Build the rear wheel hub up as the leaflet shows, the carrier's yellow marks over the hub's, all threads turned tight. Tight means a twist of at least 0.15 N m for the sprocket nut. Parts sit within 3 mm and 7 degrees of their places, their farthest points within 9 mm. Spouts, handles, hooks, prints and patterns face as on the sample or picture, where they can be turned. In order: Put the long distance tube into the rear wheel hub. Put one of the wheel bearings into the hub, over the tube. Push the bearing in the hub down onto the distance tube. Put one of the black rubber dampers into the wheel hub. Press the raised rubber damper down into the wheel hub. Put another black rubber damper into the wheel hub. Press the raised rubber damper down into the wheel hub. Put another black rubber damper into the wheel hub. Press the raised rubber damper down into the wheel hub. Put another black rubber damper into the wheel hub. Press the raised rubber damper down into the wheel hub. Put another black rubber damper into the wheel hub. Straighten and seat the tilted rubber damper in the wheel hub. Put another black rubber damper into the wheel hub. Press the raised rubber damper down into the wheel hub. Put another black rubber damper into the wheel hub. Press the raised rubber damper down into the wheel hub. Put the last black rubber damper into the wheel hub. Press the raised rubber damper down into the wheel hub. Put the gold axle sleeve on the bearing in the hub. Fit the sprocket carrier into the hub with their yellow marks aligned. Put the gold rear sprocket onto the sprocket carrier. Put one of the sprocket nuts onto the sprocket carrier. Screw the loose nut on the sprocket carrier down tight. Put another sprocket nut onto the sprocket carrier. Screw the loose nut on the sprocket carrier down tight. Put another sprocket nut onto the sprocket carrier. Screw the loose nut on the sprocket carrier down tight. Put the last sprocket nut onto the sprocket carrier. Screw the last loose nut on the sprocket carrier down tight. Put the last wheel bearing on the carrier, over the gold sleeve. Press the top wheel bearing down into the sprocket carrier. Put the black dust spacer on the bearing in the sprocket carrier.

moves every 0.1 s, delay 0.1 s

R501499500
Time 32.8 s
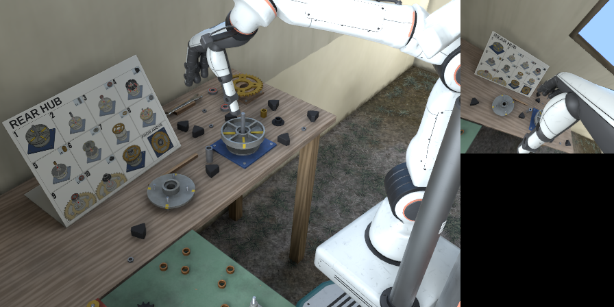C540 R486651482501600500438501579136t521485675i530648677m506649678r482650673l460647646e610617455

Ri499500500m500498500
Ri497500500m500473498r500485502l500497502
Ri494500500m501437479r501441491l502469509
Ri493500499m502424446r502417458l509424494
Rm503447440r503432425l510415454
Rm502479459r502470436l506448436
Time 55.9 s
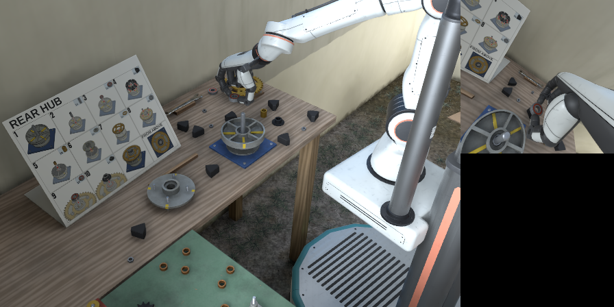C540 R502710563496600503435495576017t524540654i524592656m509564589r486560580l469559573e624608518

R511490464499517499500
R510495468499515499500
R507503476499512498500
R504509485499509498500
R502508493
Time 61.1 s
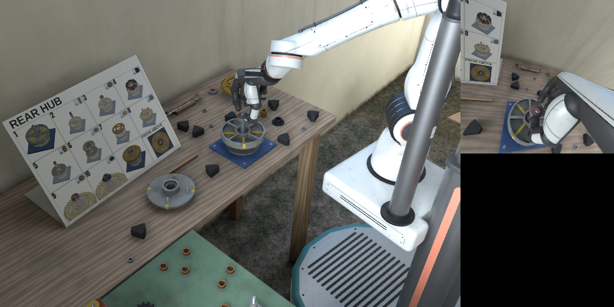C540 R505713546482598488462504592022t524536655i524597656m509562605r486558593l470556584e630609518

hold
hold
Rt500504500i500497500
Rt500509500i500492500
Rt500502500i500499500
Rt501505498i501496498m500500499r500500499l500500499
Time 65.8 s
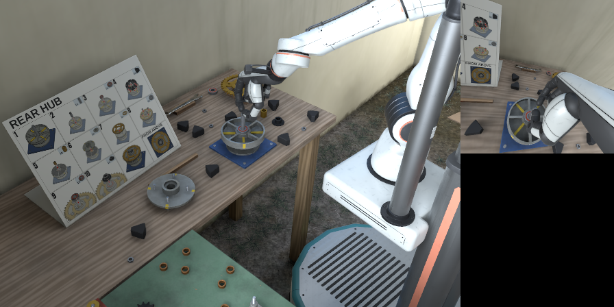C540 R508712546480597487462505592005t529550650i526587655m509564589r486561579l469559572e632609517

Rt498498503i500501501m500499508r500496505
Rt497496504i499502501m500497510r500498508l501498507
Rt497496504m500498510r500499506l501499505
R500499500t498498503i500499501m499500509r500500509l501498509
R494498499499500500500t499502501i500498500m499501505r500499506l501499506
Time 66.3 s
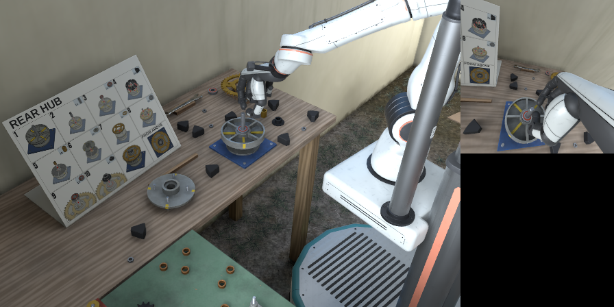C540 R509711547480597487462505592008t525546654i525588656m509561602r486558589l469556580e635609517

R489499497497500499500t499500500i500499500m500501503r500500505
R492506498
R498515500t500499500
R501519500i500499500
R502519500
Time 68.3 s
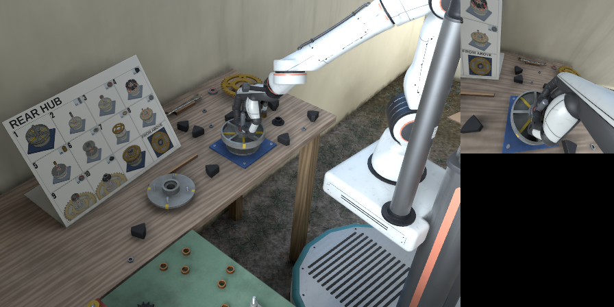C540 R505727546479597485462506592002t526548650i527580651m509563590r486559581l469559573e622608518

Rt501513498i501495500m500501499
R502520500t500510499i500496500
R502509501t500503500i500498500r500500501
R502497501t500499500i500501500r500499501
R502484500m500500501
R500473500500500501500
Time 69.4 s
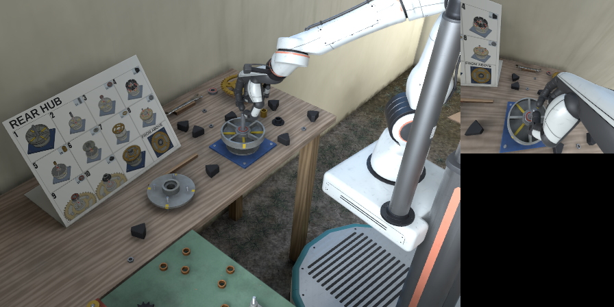C540 R508711547480597487462505593004t526547650i527581650m509564590r486559581l469559572e634609517

Rt499498503i498506504m500498510r500498509l500498504
R501501501500500500500t499498503i498506504m500498510l501497508
Rt499499502i499504503m499500507r500499504
R501498500m499500503r500500503l500500504
R499491501500501501500m500500503r500500503l500500503
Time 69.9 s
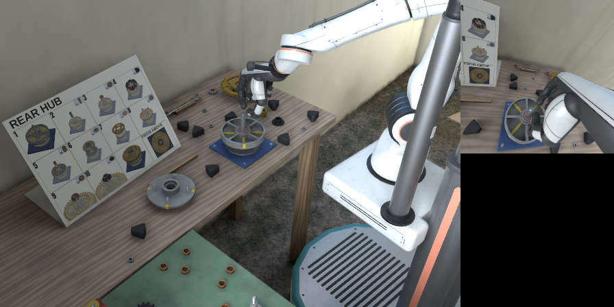C540 R509711547480597487462505592009t525544654i525588656m509561602r486557589l470556581e635609517

R495485503500503502500t500498500i500502500m500500503
R483491509500507502500t500497500i500503500r500500503l501500502
R470502515501510503500
R463514518501512504500
R463521518501513505500
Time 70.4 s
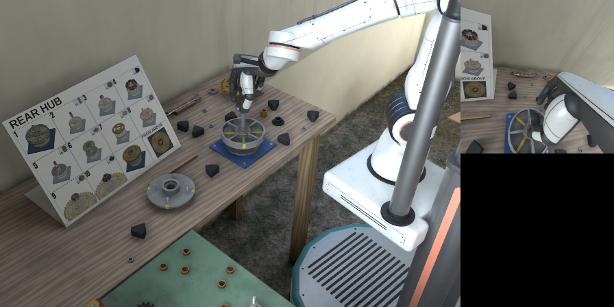C540 R499708552475596490473503596013t524542654i525592656m509561605r486557594l470556584e628608517

R463524518501514505500l500499501
R464524518502513505500
R464523518502513506500
R464523517502513506500
R466522516503513505500
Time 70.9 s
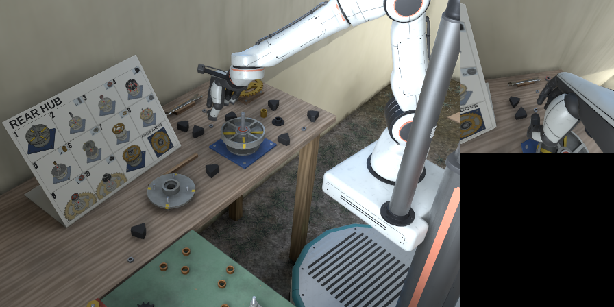C540 R476722563465594500500500600014t524541654i525592656m509561605r486557594l470555585e594612521

R468521515503512504500
R473517513503510504500
R478514511502508504500
R483511507502506503500
R488508506502504502500
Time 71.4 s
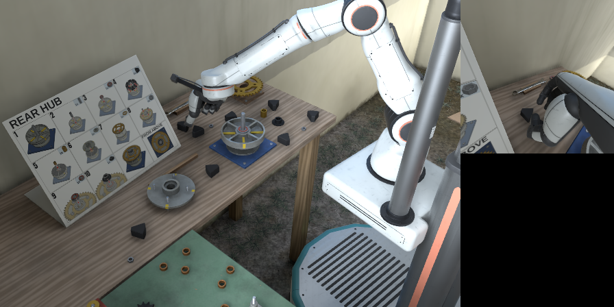C540 R463731570461592509517497599014t524541654i525592656m509561605r486557594l470555585e577620522

R494504503
R499500501500501501500
hold
hold
hold
hold
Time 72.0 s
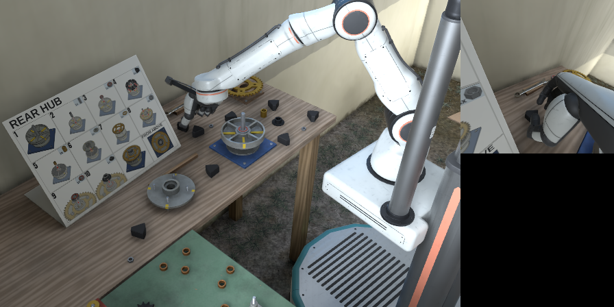C540 R460732571460591511520496598014t524541654i525592656m509561605r486557594l470555585e572622523

R497505500
R494511501
R493513501
R495513501
R497511501
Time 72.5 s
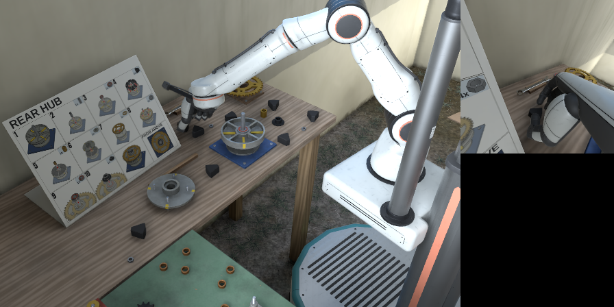C540 R457738571460591511520496598014t524541654i525592656m509561605r486557594l470555585e567626523

R500508500
R502503500
R502501500t500500501
hold
Rt500503500i500497500
Rt500505500i500495500
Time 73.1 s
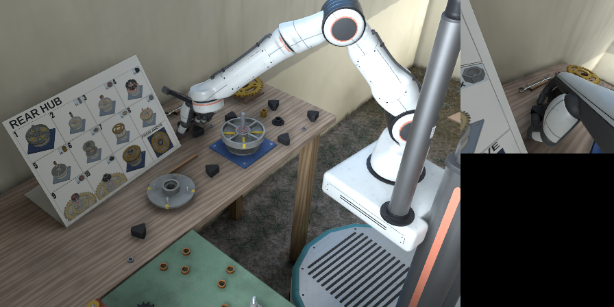C540 R456740571460591511520496598014t525541655i525592656m509561605r486557594l470555585e566627523

hold
Rt500499500i500499500
Rt500501498i500497498m500501499r500500498l500501498
Rt500504497i501495497m500500496r500500496l501501496
Rt501507497i501494497m500500495r500500496
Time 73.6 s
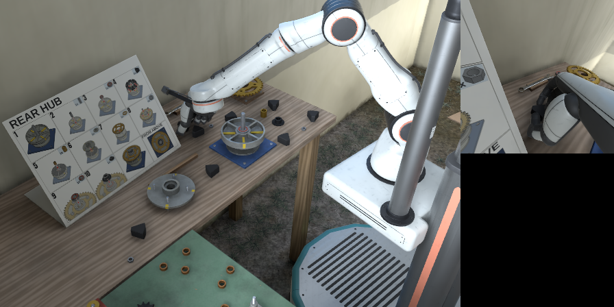C540 R456740571460591511520496598010t525544654i525588656m509562603r486557592l470556583e566627523

Rm500500495r500500496l501501496
Rt501506498i501494498m500500495r500500496l501501496
Rm500500496r500500496
Rt500506499m500500496r499501496l500501497
Ri501494498m500500496r499501496l500501497
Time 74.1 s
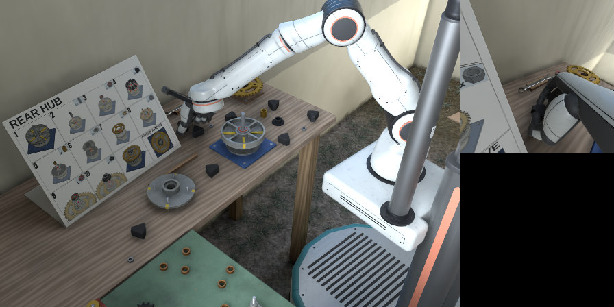C540 R456740571460591511520496598008t525545654i525587656m509562596r486557585l470557577e566627523

Ri501493498m500500496r500501496l500501497
Rt501507498m500501496r500501496l500501497
R501498499
Rm500502498r499502498l500501498
hold
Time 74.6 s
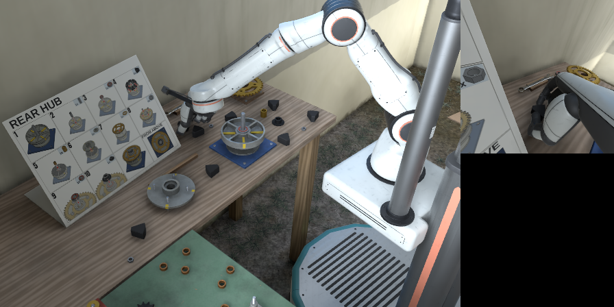C540 R456740571460591511520496598009t525545654i525587656m509564590r486559580l469559573e566627523

hold
R503488499m500500499r500502499
R507476497500501500500
R516467492500502500500
R526465488500503500500
R534465484500503500500
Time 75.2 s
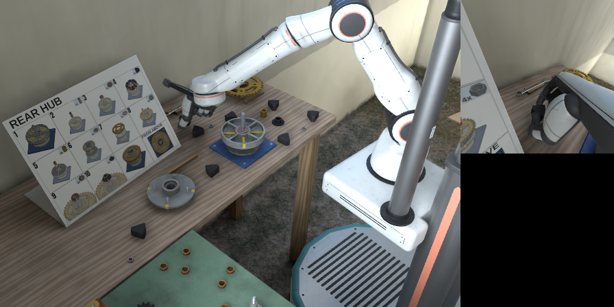C540 R461730569460591512522496598009t525545654i525587656m509564589r486561579l469559572e575620521

R539468481500504499500
R542472479500504499500
R543474479500504499500
R544475479500504499500
R543476479500504499500
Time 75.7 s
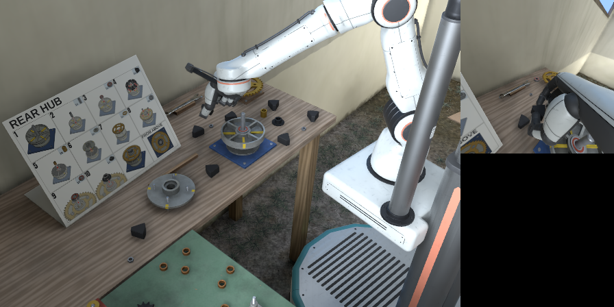C540 R480715559460590515528496596009t525545654i525587656m509564589r486561579l469559572e593612518

R544476479499504499500
R544477479499504499500
R544478479499504499500
R542482480500503499500
R535503484500503498500
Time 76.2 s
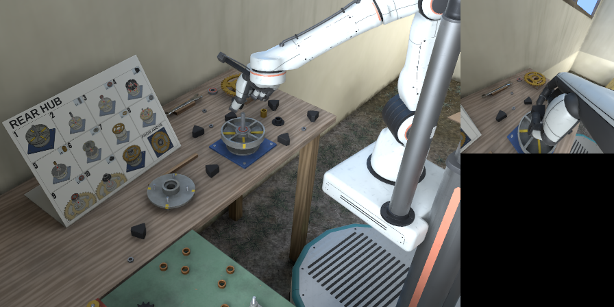C540 R506701547461590518535496594009t525545654i525587656m509564589r486561579l469559572e621608518

R526525488499504498500
R514536493499504499500
R507534497
R503527499500501499500
R502519501499501499500
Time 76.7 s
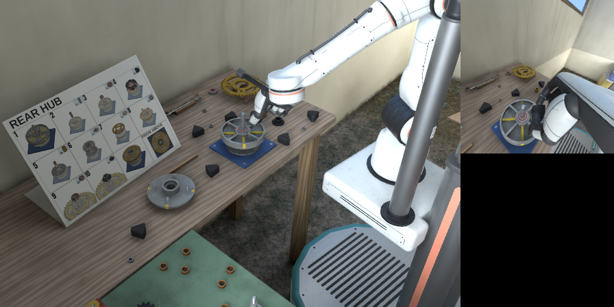C540 R515714542463590521540496592009t525545654i525587656m509564589r486561579l469559572e617608518

R501509501
R501502501
R501499500500500500500
hold
R501500500
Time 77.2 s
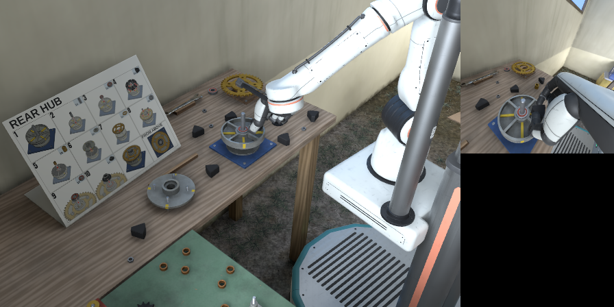C540 R516718542463591520540496591009t525545654i525587656m509564589r486561579l469559572e616608517

R501504501
R501508501499501500500
R500510500
R500509500
R501508500
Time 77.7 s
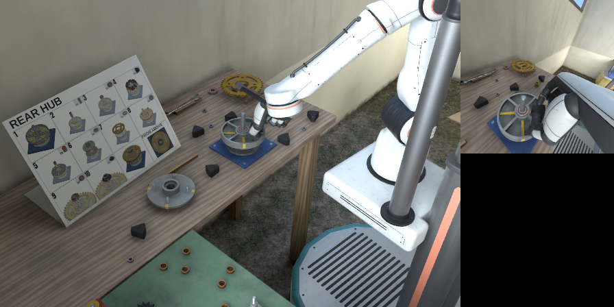C540 R515722542464591520541496591009t525545654i525587656m509564589r486561579l469559572e613608517

R501506501500500500500t501505498i501495498
Rt500502499i500498499
R501501501t500499500i500501500
R502500500t500499500i500501500
Rt500498500i500502500
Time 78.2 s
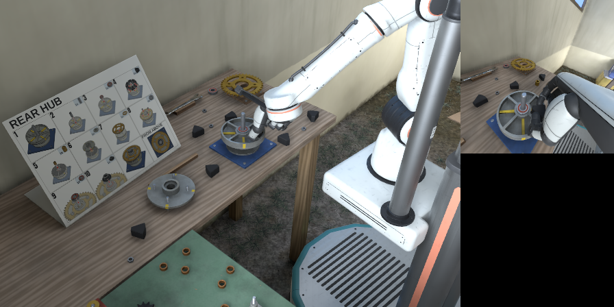C540 R516724542464591520541496591011t525544654i525589656m509564589r486561579l469559572e612608516

hold
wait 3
Rm500499503r500499502l500499502
R500500501i500501500m500499508
Rm500497510r500497508l501497507
Rm500499510r500498506l501498504
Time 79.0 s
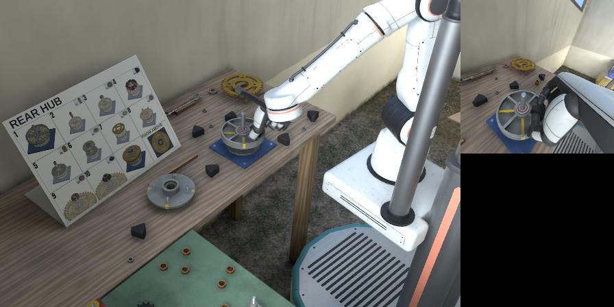C540 R515724542464591520541496591013t525542654i525590656m509562595r486560581l469558574e611609516

R501499501m500500508r500496506l501498507
Rr500498505l501499506
Rm500501503
R500497501499500498500r500500503
R500493501496499495500m500500501r500501502l500500501
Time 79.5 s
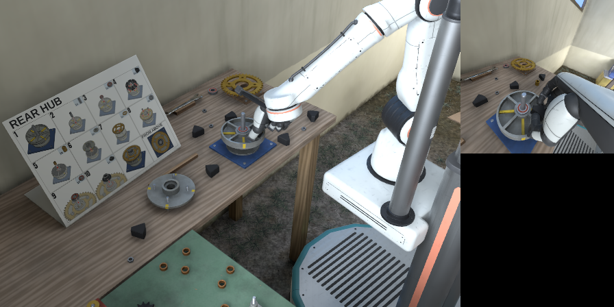C540 R516724542464591520541496591013t525542654i525591656m509562605r486556591l470555584e611609516

R499491502493499492500t500505500i500495500r500501502
R499491503492499490500
R499493502491499490500i500495500
R502495502491499490500t500498500i501495500
R503496502492499490500i501495500
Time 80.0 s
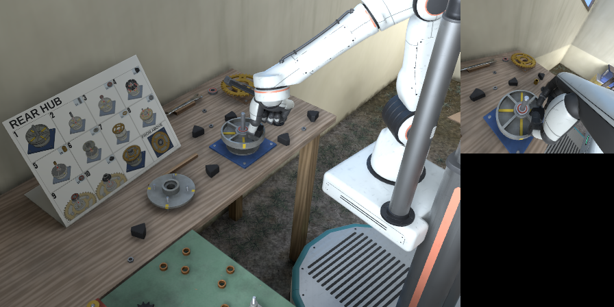C540 R516720542480598506540502592006t525547654i525586657m509562605r486557593l469555584e611609517

R504497502492498489500i501495500
R504498501494499492500t500503500i500498499
R503499501497500496500t501511497i501492496m500500497r500501498l501500498
R501502501t500506500i500498500m500500501r500500501l501500500
R501506500t500504501m500500501
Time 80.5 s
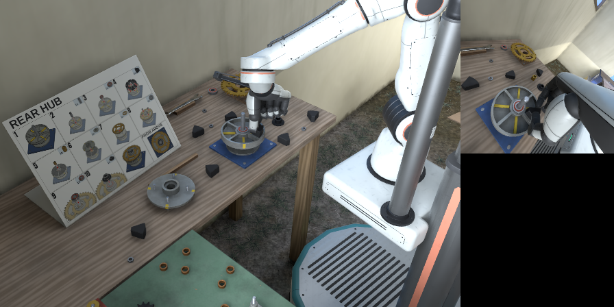C540 R518720542494600495539507592000t525550653i526578655m509562603r486557592l470555583e607609518

R502509500t499502502
R502511499t499503500
R502514499t500505497i501494498m500500498r500501498l500500499
R503516499t501511494i502488495m500499495r500500496l500500496
R503518498500500499500t502514494i503485494r500500496l501500496
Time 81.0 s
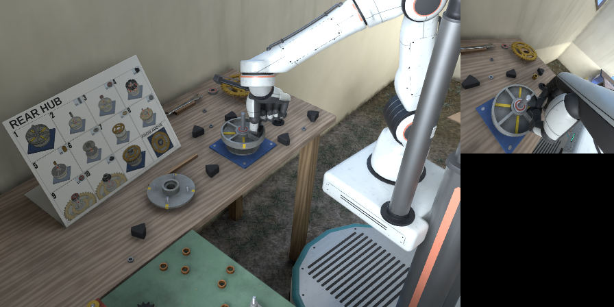C540 R518723542493600496539506592000t525554652i527577653m509562604r486557593l470555584e606609518

R502517496501500499500t502512495i502487495m500500495r499500496l501501496
R501516496502500499500i500489497m500500495r499500496l501501496
R500516496503500498500t500509498i498490498r500500496
R501515496t501508498i500491498m500500496r500501496l500501497
Rm500500496r500501496l500501497
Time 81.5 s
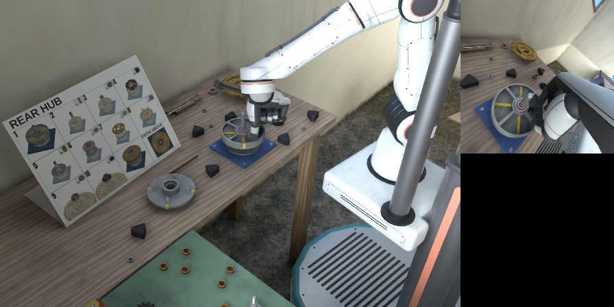C540 R517725542494600500539502592000t524559650i527574651m509561596r486557586l470557577e603610517

R503514496t502507499i501491499m500500496r500501496l500501497
Rt501495504i499505505m499501511r500500510l500498509
Rt501500502i499501503m499501510r500500508l501498508
R503510496t501499502m500502506r499501505
R503502497t501495504i499504505m500501502r500500501l500500501
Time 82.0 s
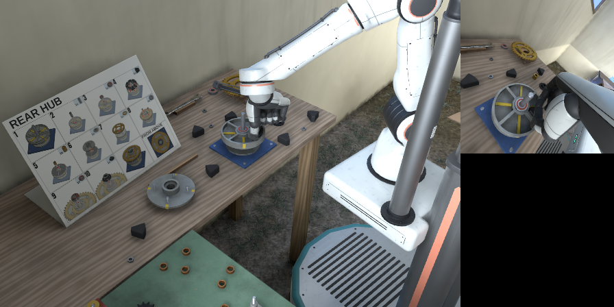C540 R517725542494600500539503592000t524559649i527575650m509561602r486557591l470555583e603610517

R505496502500503498500t500488505i498510506m500500503r500499502l500500502
R507492512500507497500t500483504i498516504m500500503r500500503
R507491523499512495500t499485502i497517502m500500502r500500502
R508493528498515494500t500492501i499508501
R509495530497516494500t500498500
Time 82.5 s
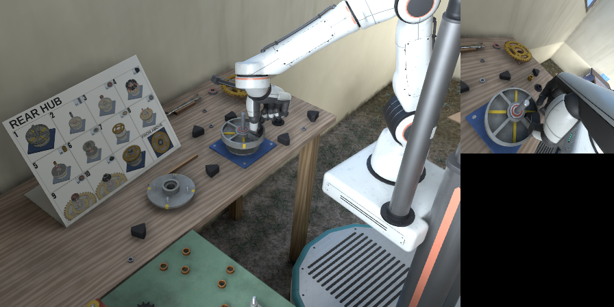C540 R520722548500600498551502586015t524541655i524593656m509562605r486557594l470555584e600610519

R509496530497517494500i500499500
R509496530497517494500
R509497530496517494500
R510497531496517494500i500499500
R510497531496517495500
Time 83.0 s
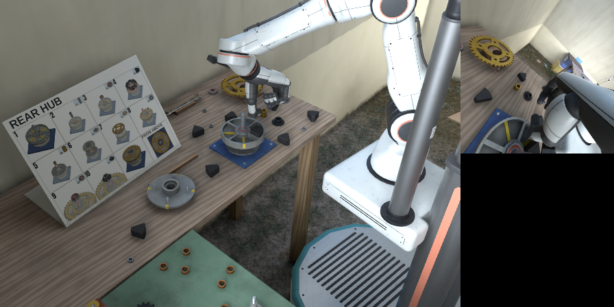C540 R525720564509599489575501566016t524540655i524593657m509562605r486557594l470555585e590614526

R510498530495517495500
R510499530495516495500
R510501530495516496500
R511502530495516496500
R511505530494516497500
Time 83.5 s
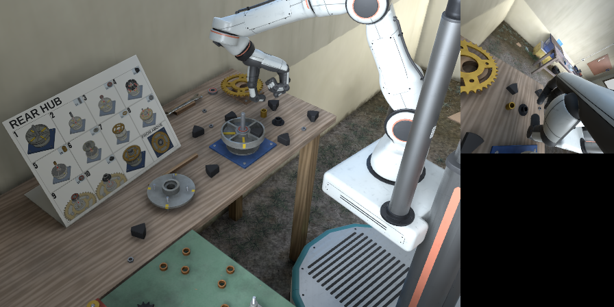C540 R530719580512596476592499539016t524540655i524593657m509562605r486557594l470555585e581620538

R511509529494517497500
R510514526494516497500
R509519521494516498500
R507521515495514499500
R505520508496511500500
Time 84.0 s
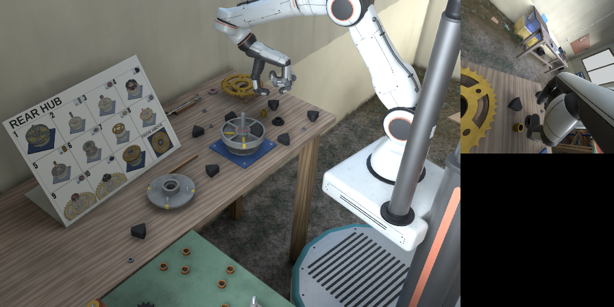C540 R535727593507592461600496508016t524540655i524593657m509562605r486557594l470555585e575629554

R502513502497508500500
R501505501
hold
hold
hold
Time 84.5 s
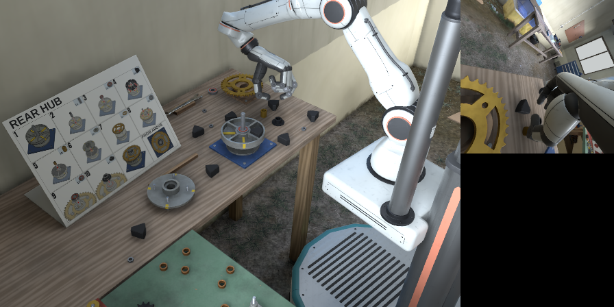C540 R535732594503590457600496499016t524540655i524593657m509562605r486557594l470555585e574632557

hold
R501499499
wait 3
R501505503500501500500
R501511506
R501514507
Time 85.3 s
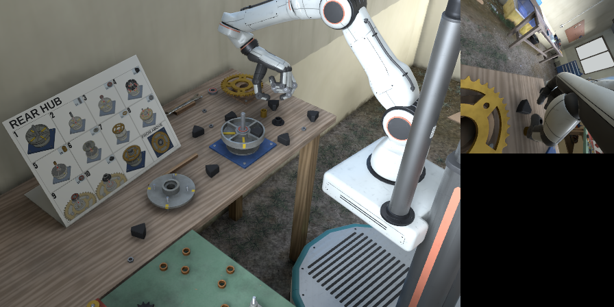C540 R535734595503590457600496499016t524540655i524593657m509562605r486557594l470555585e573633558

R501513506
R501511504
R501508501
R501503500
hold
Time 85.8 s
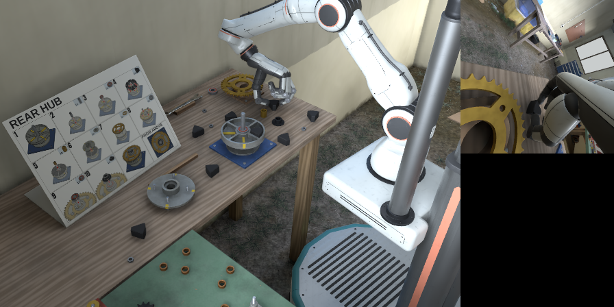C540 R535739597503590457600496499016t524540655i524593657m509562605r486557594l470555585e571636560

hold
Rt500502500i500497500
Rt500504500i500495500
Rt500504500i501495500
Rt500499500i500499500
Rt500501499i500497498m500500499r500500499l500500499
Rt501504498i501495497m500500496r500500496l500501497
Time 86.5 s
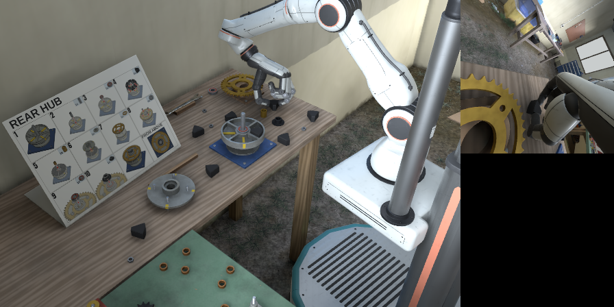C540 R535739597503590457600496498013t524542655i525590657m509562605r486557594l470555584e571635560

Rt501506498i501494497m500500495l501501496
Rm500500495r500500496l501501496
Rt501507498i501494498m500500495r500500496l501501496
Rm500500496r500500496
Ri501493498m500500496r500501496l500501497
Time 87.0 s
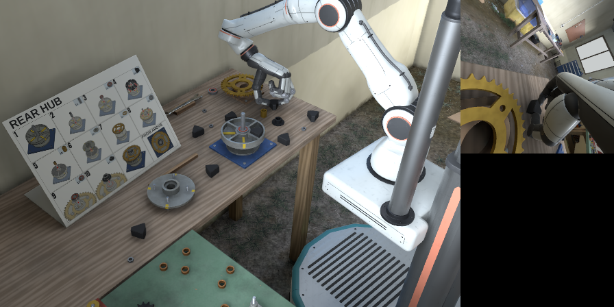C540 R535739597503590457600496498010t525544654i525588656m509562597r486557587l470557579e571635560

R501498500t500507498m500500496r500501496l500501497
R500489499500496500500m500500496r499501496l500501497
R499480499500492500500m500500496r499501496l500501497
R495474498500487500500m500501497l500501497
R491474496500482500500m500502498r500502498
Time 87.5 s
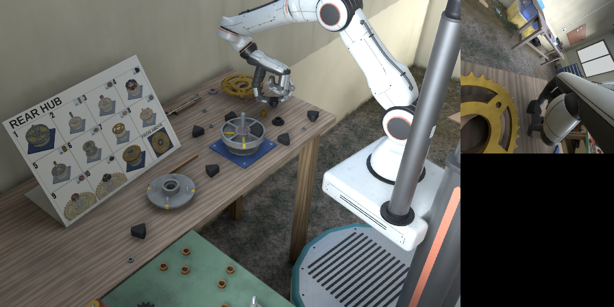C540 R534734597506590458600496507010t524544654i525588656m509562591r486558581l469559574e572633557

R486476493500481500500
R482480492500481500500
R479484491500481500500m500500499r499502499
R476487490500481500500
R476490489500481500500
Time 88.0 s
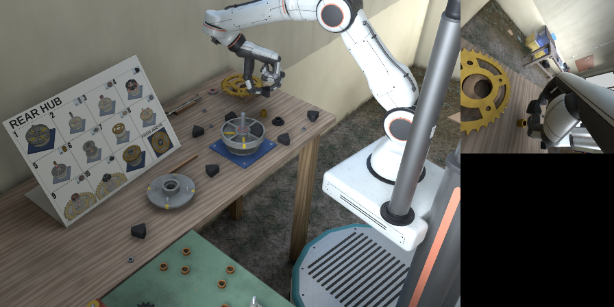C540 R525723593521590462591497542011t524544654i525588656m509564589r486561580l469559572e568631548

R475492489500482500500
R474494488500481500500
R475496487500482500500
R476496485500482501500
R478495484500481501500
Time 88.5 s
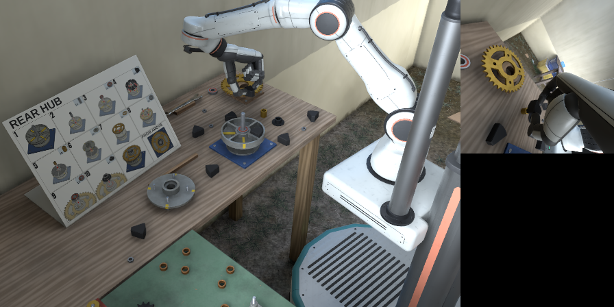C540 R512720587534590471571496571011t524544654i525588656m509564589r485561579l469559572e563633541

R480494482500481501500
R481495479500482501500
R483495477500482501500
R486495475500482501500
R490495474500482501500
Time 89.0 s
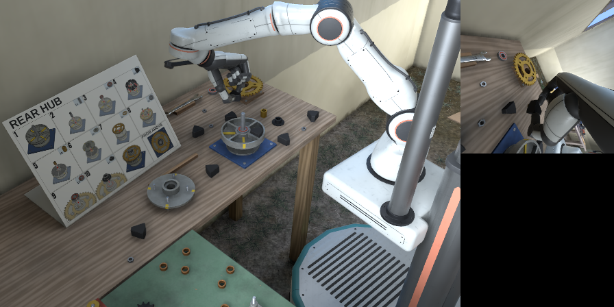C540 R501717577542589485541496591011t524544654i525588656m509564589r485561579l469559572e563630531

R493495473500481501500
R496495471500481501500
R498495470500482501500
R500496471500482501500
R501496471500482501500
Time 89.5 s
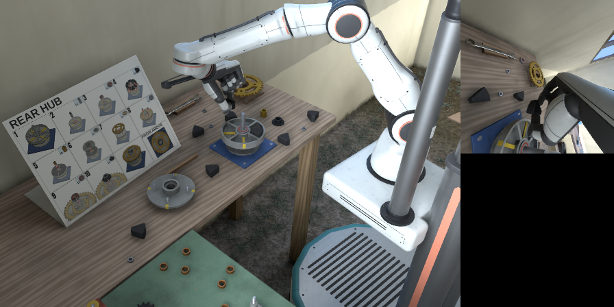C540 R498715562544590501506496600011t524544654i525588656m509564589r485561579l469559572e572623521

R502497470499482500500
R502497471499482500500
R502499471500481500500
R502501472500482501500t501508497
R502505478499485501500
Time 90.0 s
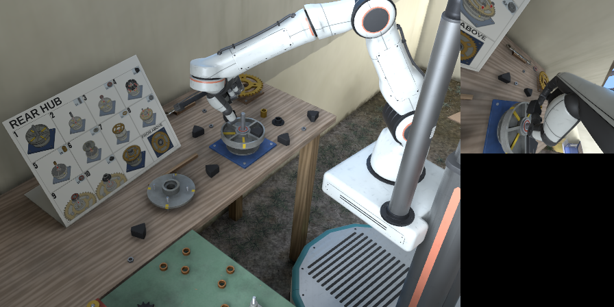C540 R498715547542589517470496595011t524544654i525588656m509564589r485561579l469559572e583616514

R502508486499489500500
R501506493499494500500
hold
hold
hold
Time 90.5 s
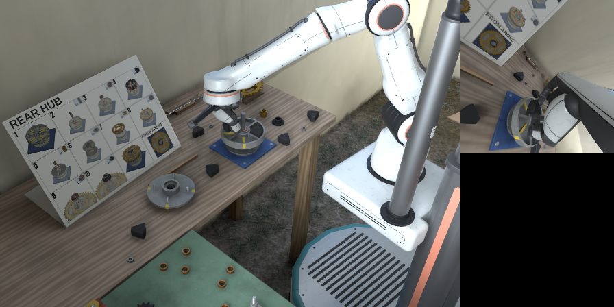C540 R498717542539589522457497590011t524544654i525588656m509564589r485561579l469559572e585615513

hold
hold
R501499501
hold
R501499501
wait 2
R501504500
R501509500501500500500
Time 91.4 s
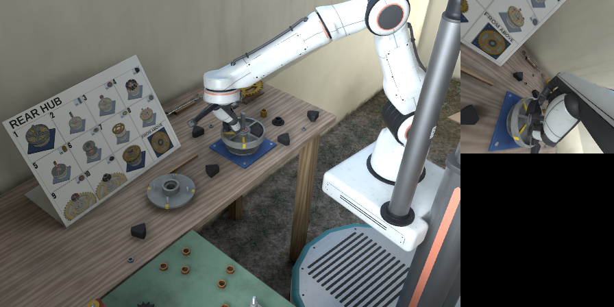C540 R498717542539590521458497590011t524544654i525588656m509564589r485561579l469559572e585615513

R501510500
R501509500
R502507500500501500500
R501506500t501506498i501495498
R501503500500500500500t500502499i500498499
